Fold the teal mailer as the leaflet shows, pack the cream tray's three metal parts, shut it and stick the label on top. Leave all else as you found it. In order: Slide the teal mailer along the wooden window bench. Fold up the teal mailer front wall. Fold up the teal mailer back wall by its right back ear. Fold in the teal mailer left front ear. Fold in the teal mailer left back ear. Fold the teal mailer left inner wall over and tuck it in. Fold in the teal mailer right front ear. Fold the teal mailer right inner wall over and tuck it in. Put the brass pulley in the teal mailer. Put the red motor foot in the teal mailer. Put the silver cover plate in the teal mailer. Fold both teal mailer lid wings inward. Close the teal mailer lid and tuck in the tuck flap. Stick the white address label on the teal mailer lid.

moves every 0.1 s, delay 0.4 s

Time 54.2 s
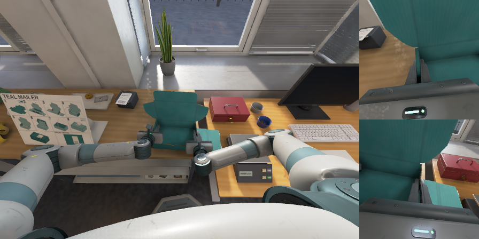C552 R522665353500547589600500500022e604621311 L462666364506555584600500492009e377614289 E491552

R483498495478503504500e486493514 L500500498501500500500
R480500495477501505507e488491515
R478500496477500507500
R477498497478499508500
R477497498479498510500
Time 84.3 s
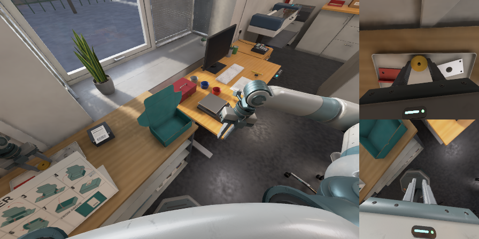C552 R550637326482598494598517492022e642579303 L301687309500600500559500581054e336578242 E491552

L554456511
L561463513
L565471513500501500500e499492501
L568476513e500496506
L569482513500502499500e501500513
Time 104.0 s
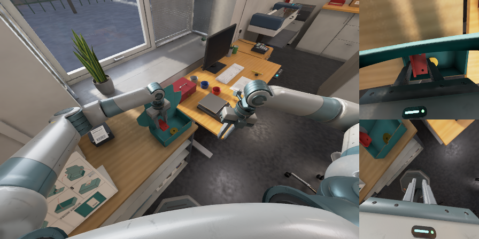C552 R550637326482598494598517492022e641579302 L470666365500600500572500569050e400595316 E491552

L500543499e510519495
L499547499e511520494
L500543499
L500535498
L500526499
L499520498
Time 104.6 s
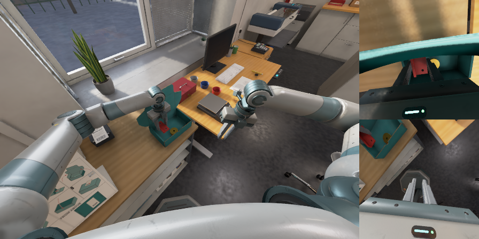C552 R550637326482598494598517492022e641579303 L470675365500600500572500569050e402600314 E491552

L499512499
L499506498500500500510
L499501499
hold
hold
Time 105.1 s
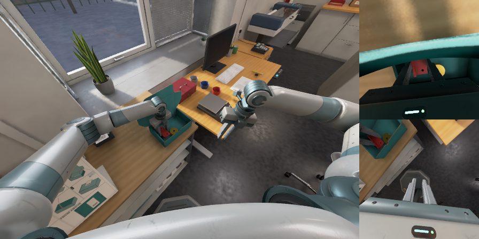C552 R550637326482598494598517492022e641579302 L470689365500600500572500569050e405605312 E491552

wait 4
L500483498
L500465498
L500446499e490475510
L498437497e488470511
L492434491500501500500e481469508
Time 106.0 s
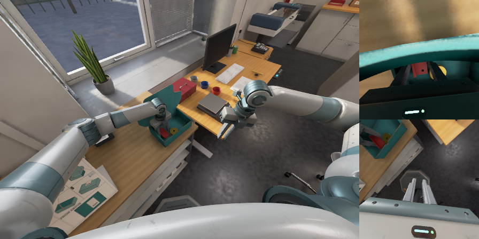C552 R550637326482598494598517492022e641579303 L470690365500600500572500569060e405605312 E491552

L485439482500502500505e474472502
L473455469499504500500e462479492
L462470458499505500505e453488481
L454483450499506500500e447494472
L450489448499507500503e445495466
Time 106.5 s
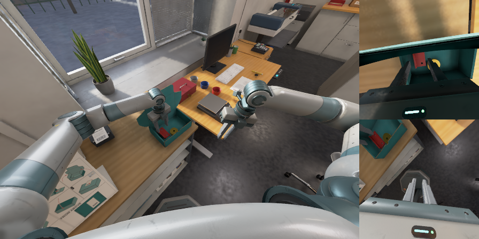C552 R549638326482598494598517492022e641579302 L469668363500600501572500569060e397595315 E491552

L446492450499508500500e445493463
L443494454499510500500e445490459
L438496461499512500500
L435497469499515500500
L431498478499517500500
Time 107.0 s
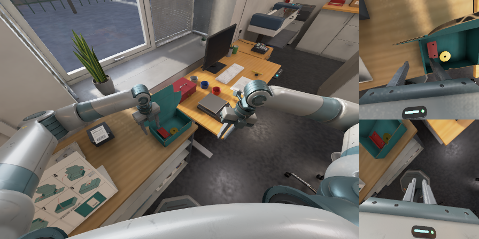C552 R550637326482598494598517492022e642579303 L454657347500600501577499563071e376591304 E491552

L430498484499519501500
L429498488500520501500
L429499491500520500500
L428499492500520500500
L428499492500521500500e472478457
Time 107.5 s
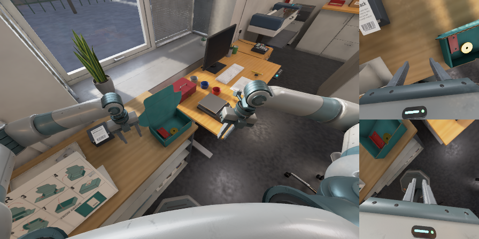C552 R550638326482598494598517492022e642579303 L428656334500600500588499547071e355585285 E491552

L428499492500521501500e476478460
L428499493500521501500
L429499492500521501500
L429498493500521500500
L428499492500520500500
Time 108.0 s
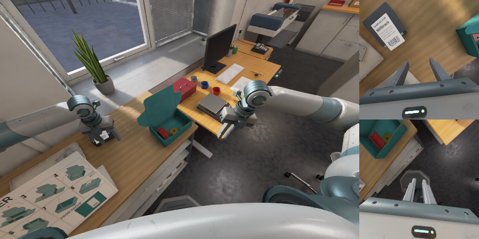C552 R550637326482598494598517492022e642579303 L396656331500600500599500517071e342576266 E491552

L428500492500520500500
L429503492500520501500
L430508493501519501500
L432515493501518501500
L434522493501516501500
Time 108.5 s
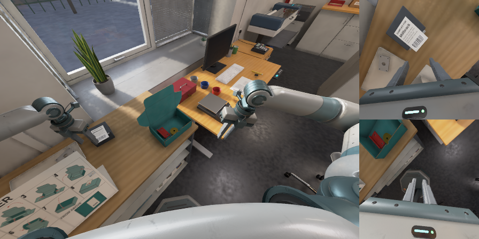C552 R550637326482598494598517492022e642579303 L370656328500600500600500491071e336570251 E491552

L437530493500514501500e500503499
L441536493500512501500
L447537494500510501500
L455533495501509501500
L470523496
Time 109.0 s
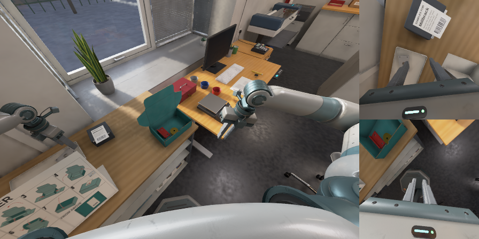C552 R550637326482598494598517492022e642579303 L340663326501600500594499465071e334569245 E491552

hold
hold
hold
hold
hold
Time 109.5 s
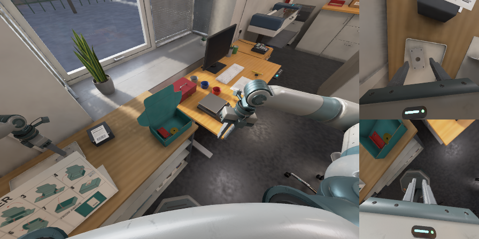C552 R550637326482598494598517492022e642579303 L324675324501600500589500455071e335572246 E491552

hold
hold
L502498500
hold
hold
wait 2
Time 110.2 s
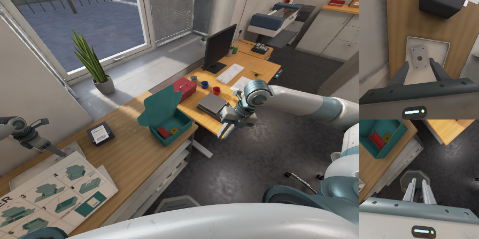C552 R550637326482598494598517492022e642579303 L323675324500600500589500455071e335572246 E491552

L501511498
L501523498
L502531497
L502530498
L501526499
L501520499500500500500
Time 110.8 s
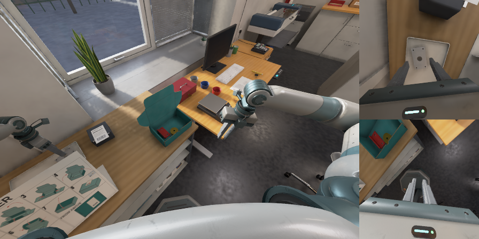C552 R550637326482598494598517492022e642579303 L323677324500600501589500455071e336574247 E491552

L501513499
hold
hold
hold
L500498499500500500460
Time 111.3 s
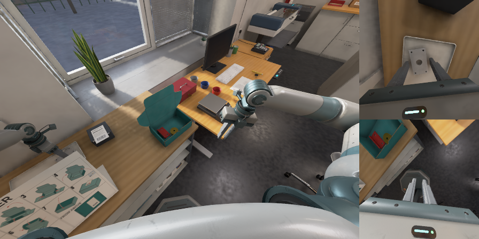C552 R550637326482598494598517492022e642579303 L324688324500600500589500455071e338579250 E491552

L500498499500500500460
L500498499500500500460
L501499499500500500490
L501499499500500500490
L501499499500500500490
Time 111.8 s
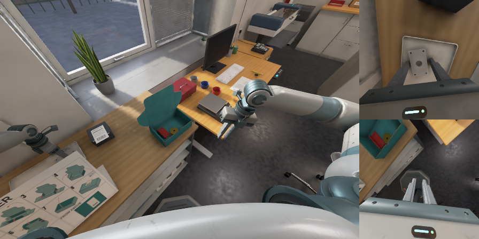C552 R550637326482598494598517492022e642579303 L324689324500600500589500455055e338579250 E491552

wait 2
L501482499
L502466500
L506447500500499500500
L514439500500498500500
L527440501500495500500
L540447503500493500500e495479492
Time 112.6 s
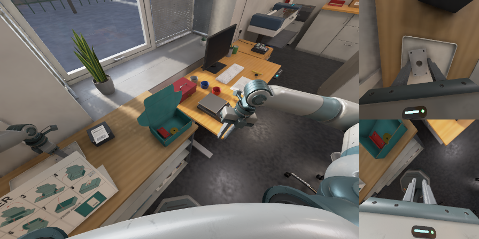C552 R550637326482598494598517492022e642579303 L324683324500600500589500455055e337577249 E491552

L552456504500491500500
L560464505500489500500
L565473505500486499500
L568480505500484499500
L570486505500482499500
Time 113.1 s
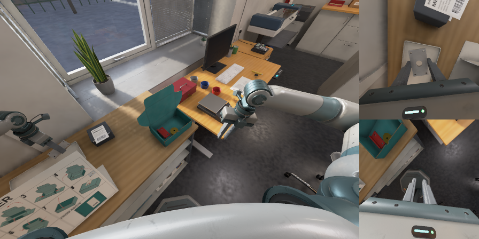C552 R550637326482598494598517492022e642579303 L335664325499600501592501461055e334568244 E491552

L570492505499481499500
L571495505499481500500e509509531
L571498506500480500500
L571498506500480500500
L571498506500480499500
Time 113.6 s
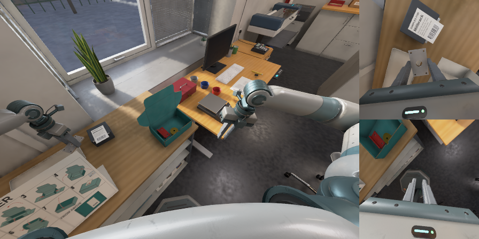C552 R550637326482598494598517492022e642579303 L362656327500600501598501482055e335569248 E491552

L571498505500480499500
L571499505500479499500
L570499505500479500500e525518545
L570499505500479500500e528516547
L571499506500480500500
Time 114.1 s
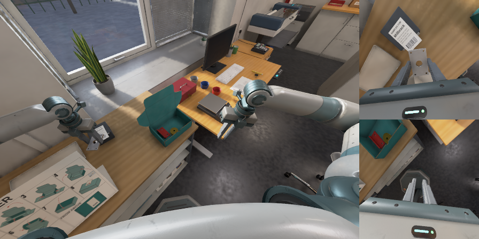C552 R550637326482598494598517492022e642579303 L390656330500600500599500510055e340575262 E491552

L571499506500480499500
L571499508501481499500
L569500511501481499500
L567501516501483500500
L565503523500485499500
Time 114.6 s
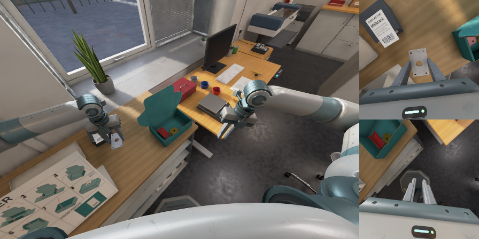C552 R550637326482598494598517492022e642579303 L418656333499600500592501538055e352582281 E491552

L561505531500489500500e555512546
L557506538500491500500
L553507543501494500500
L551507546501495499500
L549508548501496499500
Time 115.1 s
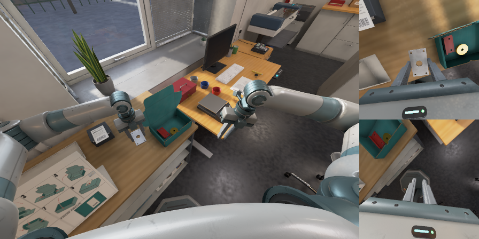C552 R550637326482598494598517492022e642579303 L445657340500600500581500558055e371590300 E491552

L548508549501497499500
L547508550501497500500
L547508550502497500500
L548508550502497500500e568494524
L547508549502497500500
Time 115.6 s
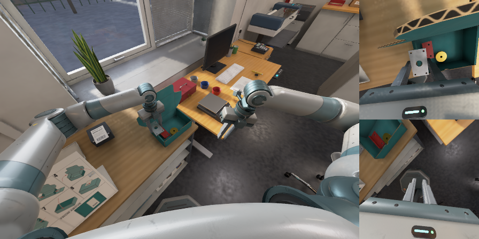C552 R550637326482598494598517492022e641579303 L466661359500600499577501564055e394592314 E491552

L543507545502497500500
L537505539502497500500
L524503526
hold
hold
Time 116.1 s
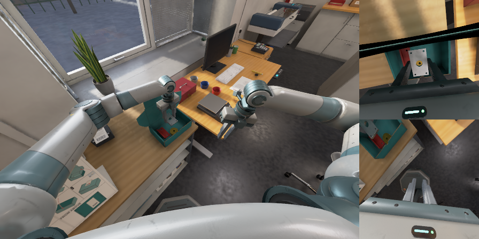C552 R549637326482598494598517492022e641579302 L486665379500600499574501568055e421591323 E491552

hold
hold
hold
hold
hold
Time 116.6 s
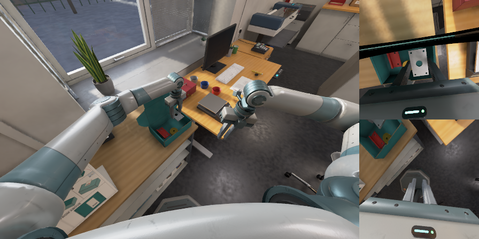C552 R549637326482598494598517492022e641579303 L492666386500600501572500569055e432590325 E491552

hold
L498499499
hold
hold
hold
L499513499
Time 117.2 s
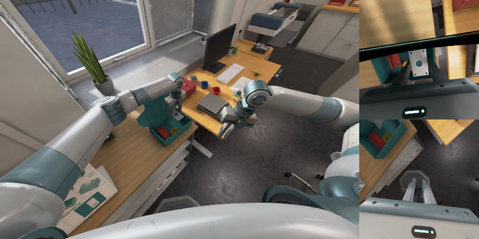C552 R549637326482598494598517492022e641579303 L492666386500600501572500569055e432590325 E491552

L499528499
L499542499
L499547499500499500500
L499543499
L499535498
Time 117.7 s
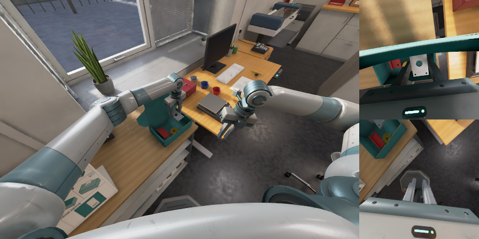C552 R549637326482598494598517492022e641579303 L492670386500600500572500569055e433591325 E491552

L499526498
L499520499
L499512499
L499506498500500500510
hold
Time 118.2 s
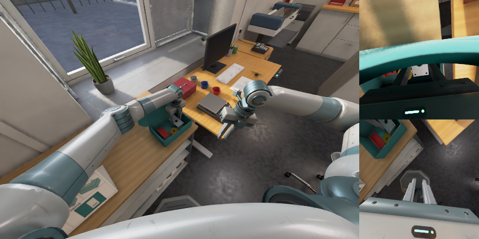C552 R549637326482598494598517492022e641579302 L492686386500600500572500570055e439599321 E491552

hold
hold
hold
hold
hold
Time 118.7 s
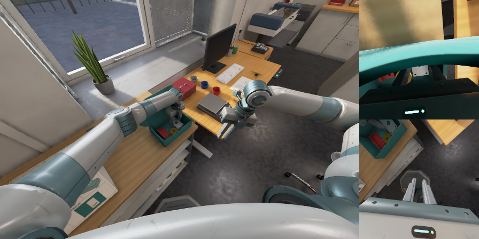C552 R549637326482598494598517492022e641579303 L492690386500600500572500570055e441601321 E491552

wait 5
Le503496502
hold
hold
hold
hold
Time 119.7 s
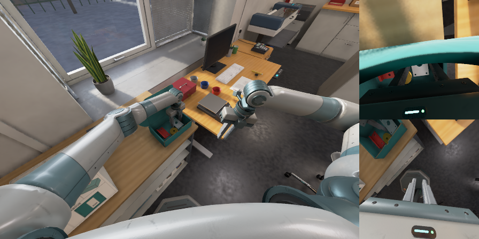C552 R549637326482598494598517492022e641579303 L492690386500600500572500570065e441600321 E491552

L499483498
L499465498
L499446499
L498437498
L494434493500503499500e473471510
L487437486501507499494
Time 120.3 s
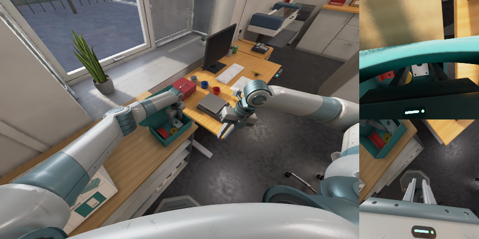C552 R549637326482598494598517492022e641579303 L492687386500600500572500570065e438598322 E491552

L477452476501513498500
L468469466502519497496
L461482459502522497500
L459489456502524496495
L459491455502525496500
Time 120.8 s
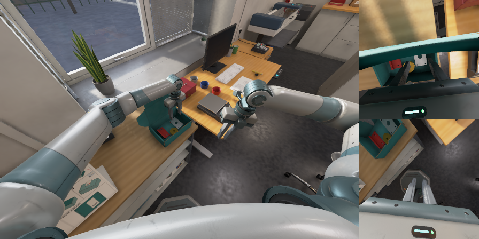C552 R549637326482598494598517492022e641579302 L490663384500600501575499566059e424589325 E491552

L459493455502525496496e438498476
L459493455502525497500
L459493455502525497496
L458493455502525497500
L459493455502525496495
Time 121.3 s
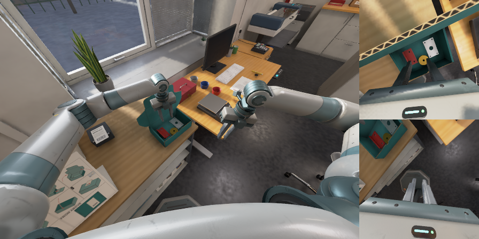C552 R550637326482598494598517492022e641579302 L475656368506600505591493540046e397589317 E491552

L459493455502525496500
L459492455502524496496
L459492456502524497500
L459492456502524497497
L462492458502523497500
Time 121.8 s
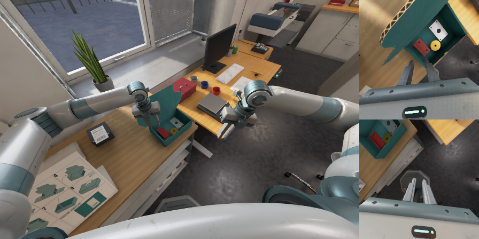C552 R550637326482598494598517492022e642579302 L459653351512599506599487506037e374587304 E491552

L466493462502521497500
L477495473501515498500
L487497485
hold
hold
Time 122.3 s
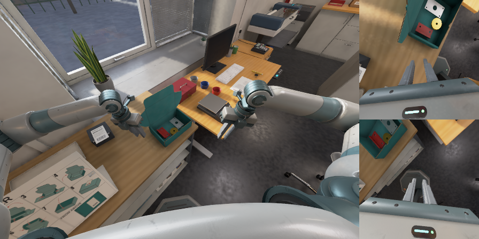C552 R550637326482598494598517492022e642579303 L443650334518598504595483473030e355583286 E491552

L500499499500500500500
hold
B500498502
B500491508
B500481516
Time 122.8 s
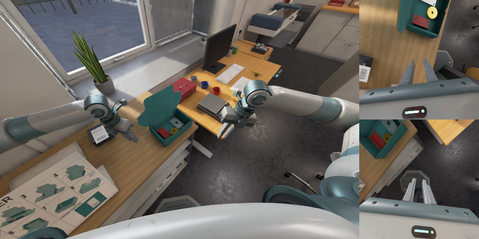C552 R550637326482598494598517492022e642579303 L438649329520598503591482463030e352582282 E491552

B501471524
L504499500 B502462532
B502454539
B502447545
B503441550
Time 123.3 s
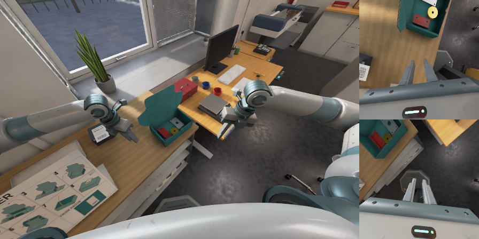C552 R550637326483598494598517492022e644579305 L439650329521598503591482463030e355582281 E491552

B504437554
B504434557
B504432559
B504431559
B504433557
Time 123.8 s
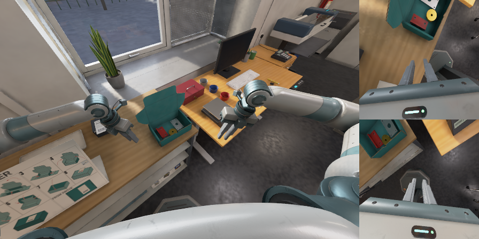C552 R550637326482598494598517492022e644579307 L438650330520598503591482463030e355582280 E491552

B504436555
B503440552
B503445548
B502451542
B502459535
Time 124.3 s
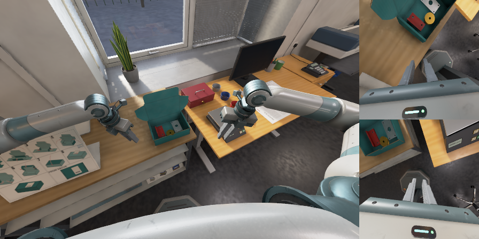C552 R549637326482598494598517492022e643579307 L438649330520598503591482463030e354582280 E491552

B501468528
B501477520
B500487511
hold
hold
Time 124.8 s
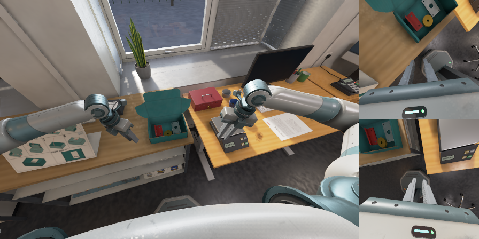C552 R549638326482598494598517492022e641579304 L438649329520598503591483463030e352582281 E491552

hold
hold
hold
hold
hold
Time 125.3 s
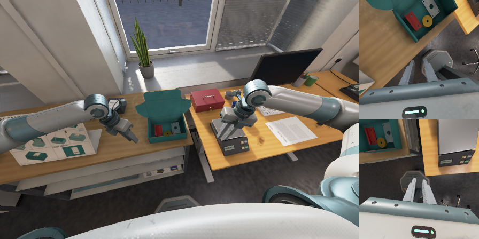C552 R550637326482598494598517492022e642579303 L438650329520598503591482463030e352582282 E491552

hold
hold
R499500499502493501500 L500496499502504499500
R500501499504486502500 L500492499503509499500
R500502499506480503500 L500489499504512498500
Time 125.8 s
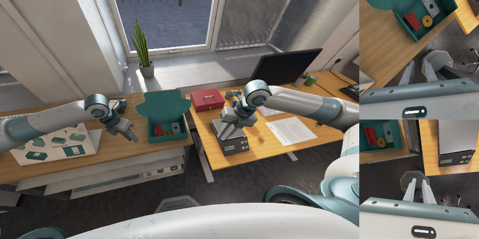C552 R550637326482598494598517492022e641579303 L438650329520598503591482463030e352582282 E491552

R500503499507478504500 L500488499505514498500
R500503499507477504500 L500488499505514498500
R500503498507477504500 L500488499505514498500
R500503499507478504500 L500488499505514498500
R500503499507478503500 L500488499505514498500
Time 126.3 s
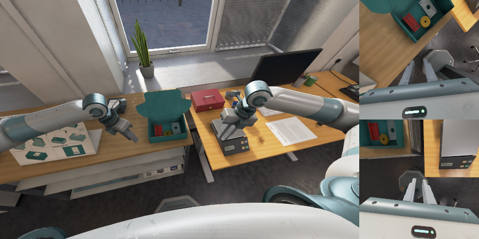C552 R550638326481598496598519508022e643579301 L438647329522597504587482455030e351580281 E491552

R500503499507478503500 L500488499505514498500
R500503499507477503500 L500488499505514498500
R500503499507477504500 L500488500505514498500
R500503499507477504500 L499488502505514498497
R499502500507478504500 L499487506505514498500
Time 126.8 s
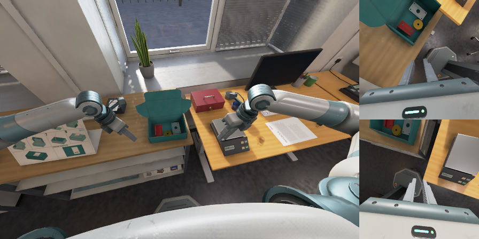C552 R550640326477597498589522540022e645578298 L438643329526596506576484437030e349578279 E491552

R498502502507478504500 L499487511505514498500
R496501508507478504500 L499486517505514498500
R493500516507477504503 L498486523505514498494
R488499529507477504500 L498486529505514498500
R483497541507478503500 L497486535505513498496
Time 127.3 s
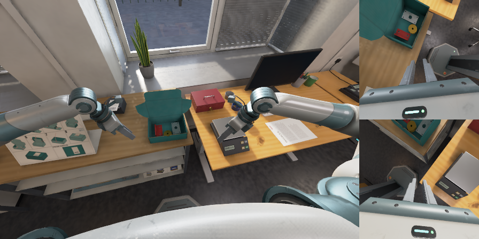C552 R550641327472596499570521568022e647577295 L438638331530595508562487422027e348576278 E491552

R478495551507479503500 L497487538504512498500
R476494558506481503504e469509539 L497487540504510498496e512494520
R474493560506482503500 L497487540504509498500e513493521
R474493561506483503500 L497487539504509499497
R474492561506483503500 L497488539504509499500
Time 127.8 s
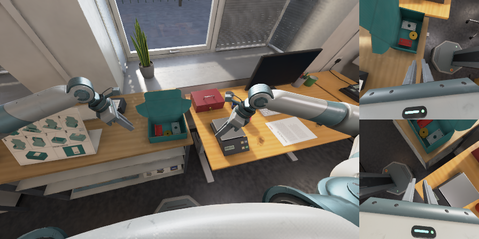C552 R545641337467594498544517588025e642580301 L437633342534594508545491411017e350574283 E491552

R474492562506483503504 L498487540504509499500
R474492562506483503500 L497488540504509499500
R474493562506483503500 L497488540504509499490
R474493561506483503500 L497488539504509499500
R475493560506483502503 L497488537503508499500
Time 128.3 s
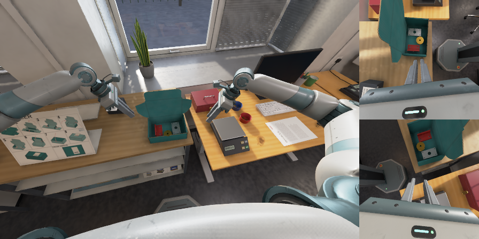C552 R535639361463593496519512597033e628583317 L436628358537593507532494405010e356572291 E491552

R476493556505485502500 L498490533503507499500
R479494548505487502500e453492529 L499491528503506499500
R486495532 L499493518
R493497516503495501500
hold
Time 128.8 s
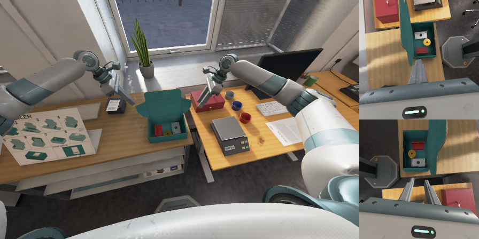C552 R525636386461592493494505600036e608583331 L435623374539592506520498402000e363570299 E491552

R501498500501500500500
hold
hold
hold
L500500499
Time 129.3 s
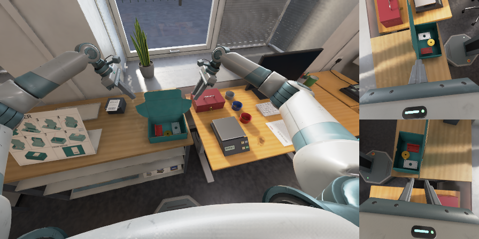C552 R521635397460591492484502599036e601581336 L435622380540591506516500401000e366569302 E491552

R499499499 L501500499
L501500499
hold
hold
hold
